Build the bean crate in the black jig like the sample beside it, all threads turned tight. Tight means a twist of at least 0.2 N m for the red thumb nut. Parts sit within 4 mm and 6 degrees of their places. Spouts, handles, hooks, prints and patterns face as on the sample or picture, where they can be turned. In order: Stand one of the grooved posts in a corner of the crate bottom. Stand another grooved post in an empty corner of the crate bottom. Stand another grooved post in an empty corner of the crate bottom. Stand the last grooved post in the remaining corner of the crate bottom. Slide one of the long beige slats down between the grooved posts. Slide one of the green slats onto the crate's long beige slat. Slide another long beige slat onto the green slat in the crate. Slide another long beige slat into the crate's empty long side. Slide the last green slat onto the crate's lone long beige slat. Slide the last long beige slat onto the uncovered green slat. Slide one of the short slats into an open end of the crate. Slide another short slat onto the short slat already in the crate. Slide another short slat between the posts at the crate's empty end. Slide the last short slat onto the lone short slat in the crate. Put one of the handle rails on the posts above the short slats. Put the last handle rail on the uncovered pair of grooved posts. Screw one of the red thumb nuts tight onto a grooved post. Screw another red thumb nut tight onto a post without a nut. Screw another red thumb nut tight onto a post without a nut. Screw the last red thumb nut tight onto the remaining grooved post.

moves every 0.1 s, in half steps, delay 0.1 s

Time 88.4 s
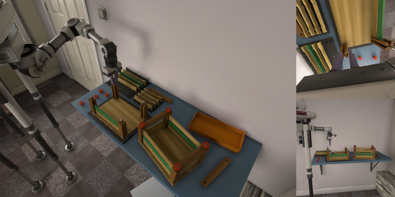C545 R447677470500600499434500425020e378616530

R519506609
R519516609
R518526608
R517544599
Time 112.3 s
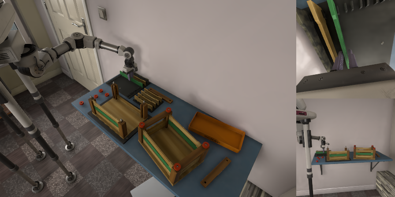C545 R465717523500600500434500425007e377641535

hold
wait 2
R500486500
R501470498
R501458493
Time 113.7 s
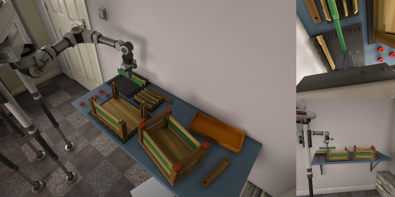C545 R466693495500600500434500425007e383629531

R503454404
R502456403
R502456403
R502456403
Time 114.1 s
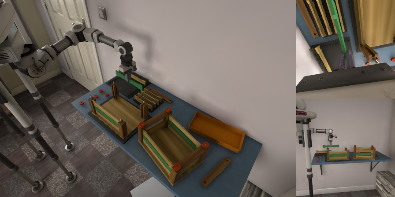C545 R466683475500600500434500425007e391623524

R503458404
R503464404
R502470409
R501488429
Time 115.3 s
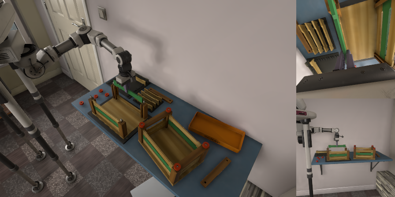C545 R467682449500600500434500425007e403621512

hold
R500502503
R503506505
R504508508
R503508505
R500510503
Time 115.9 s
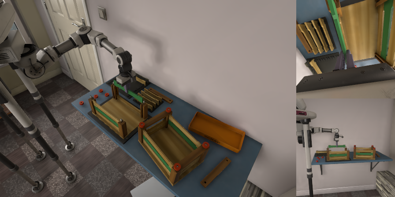C545 R467683450500600500434500425007e403622512

R500512500
R500512500
R500508500
hold
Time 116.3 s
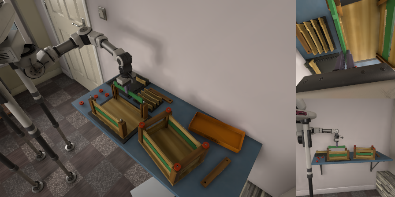C545 R467685450500600500434500425007e403623513

hold
R500514500
R500532500
R500552500
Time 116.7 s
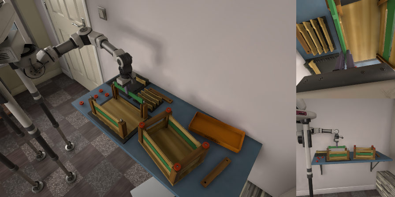C545 R467687450500600500434500425007e403624513

R500564500
R500566500
R500558500
R500542500
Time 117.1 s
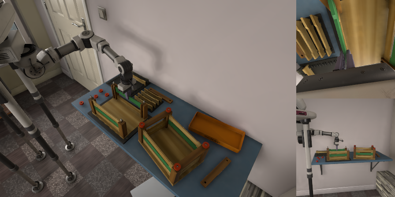C545 R467700450500600500434500425007e404631513

R500524500
R500510500
hold
hold
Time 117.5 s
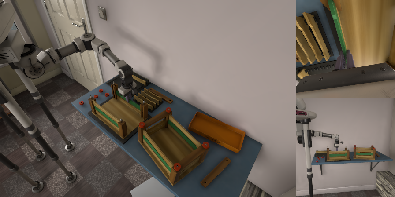C545 R467704450500600500434500425007e405632513

R500504500500500500513
hold
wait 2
R500500500
hold
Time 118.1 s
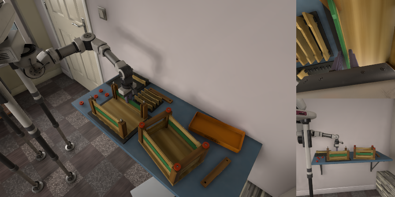C545 R468705450500600500434500425020e405632513

hold
hold
R500484500
R500468500
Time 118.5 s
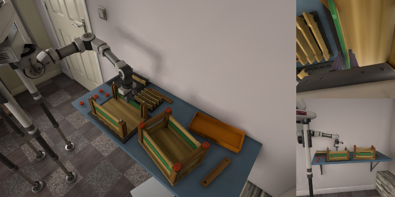C545 R467705450500600500434500425020e405632513

R499458504
R500458513
R502468538
R504482568
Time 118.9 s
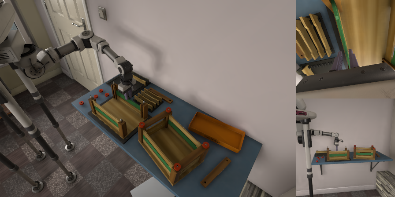C545 R468696452500600500434500425020e402627515

R505494592
R506500603
R505506608
R505508608
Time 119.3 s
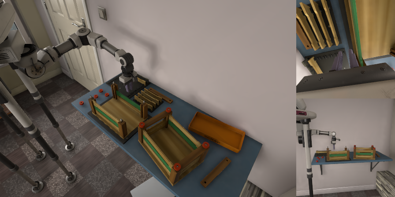C545 R468695471500600500434500425020e394628523

R505510608
R505512608
R503514606
R503512606
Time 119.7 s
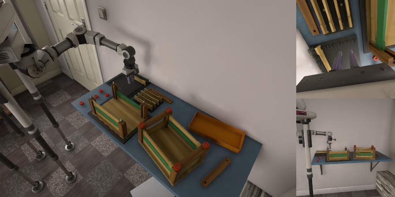C545 R469697494500600499434500425020e386630529

R506512606
R506512606
R504512602
R504510596
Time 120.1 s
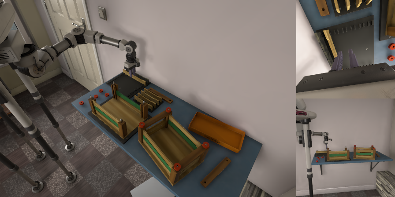C545 R470700516500600499434499425020e382633532

R503508572
R502506548
R501504524
hold
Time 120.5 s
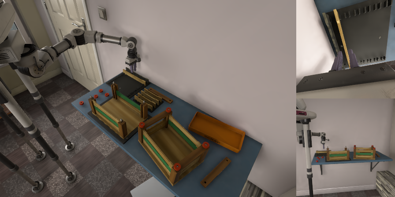C545 R471701530500600499434499425020e381634533

hold
hold
R500514497500498500500
R499534494
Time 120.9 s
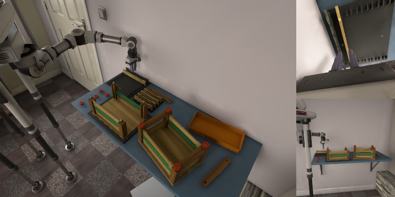C545 R471702530500600500434500425020e381634533

R498556493
R498566496501500498500
R500556497
R500538500
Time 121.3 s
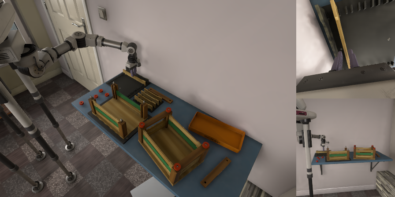C545 R470714529500600500435500424020e381640533

R500518500
hold
hold
R500498500500500500480
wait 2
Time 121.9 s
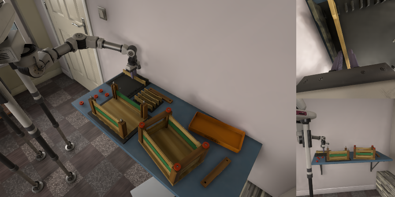C545 R470717529501600500435500424020e382641533

hold
hold
hold
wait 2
R500486500
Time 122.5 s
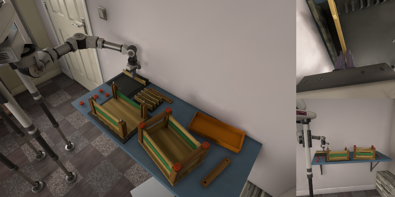C545 R470716529501600500435500424007e382641533

R501470498
R499458492
R498452480
R498446455
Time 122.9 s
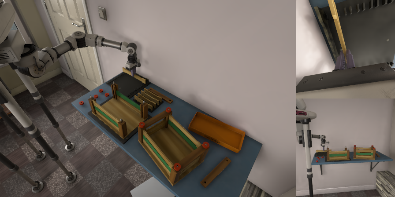C545 R470709527501600500435501424007e381637533

R498444426e504474495
R497446409
R496450404
R496452401
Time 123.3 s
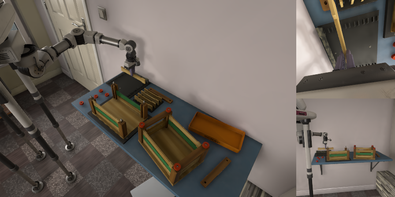C545 R470697510501600500435501424007e382631532

R496454398
R496454398499500502500
R496456398
R497456399
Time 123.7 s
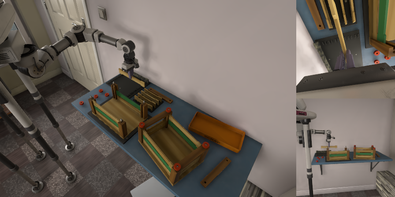C545 R469688489500600500435500424007e388625527

R497458399
R496458398
R496460398
R496462398
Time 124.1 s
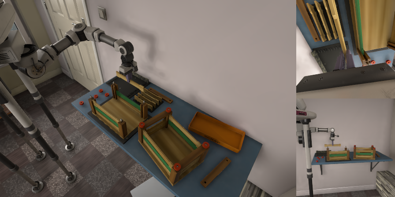C545 R468679467500600500435500424007e395619520

R496470401
R496484419
R497500443
R498520470
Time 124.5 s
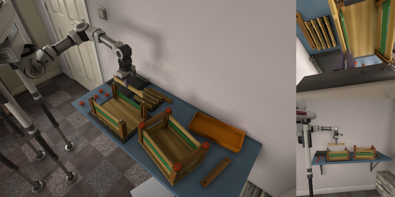C545 R467675450500600500435500424007e402617512

R500532490
R500532500
R500522503
R500510500
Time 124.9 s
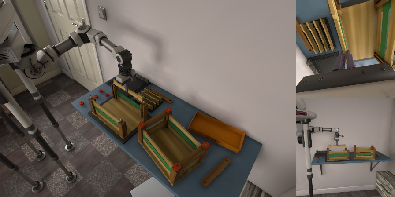C545 R467681449500600500435500424007e403619511

hold
R500500500
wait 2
R500504503
R501508506
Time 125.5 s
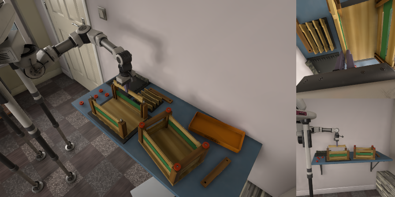C545 R467682449500600500435500424007e403620512

R499510507
R499512504
R500512500
R500512500
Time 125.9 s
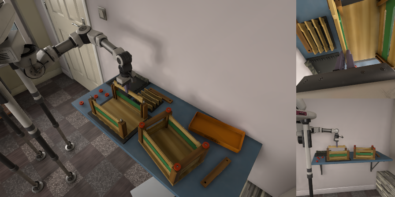C545 R467684450500600500435500424007e403621512

R500508500
hold
hold
R500502500
R500512500
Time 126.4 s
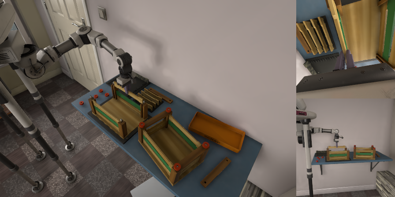C545 R467685450500600500435500424007e403622512

R500524500
R501534498
R500538500500502500500
R500532500
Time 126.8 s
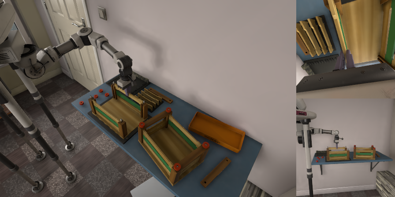C545 R467692450500600500434500425007e403625512

R500518500
R500508500
hold
hold
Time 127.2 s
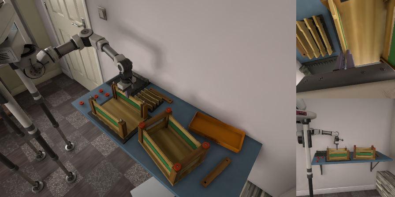C545 R468694450500600500434500425007e404626513

R500502500500500500513
hold
hold
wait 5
R500484500
